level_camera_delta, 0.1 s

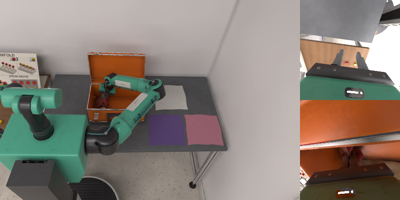R -240 1253 1039, -31 95 0, 95 31 2, 5. L -648 1138 783, 0 100 -1, 2 -1 -100, 42. Base. Camera 1329, 6 77 64, 100 -8 0

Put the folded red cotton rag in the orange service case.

R514510501500500509501 L500500500 B500500500
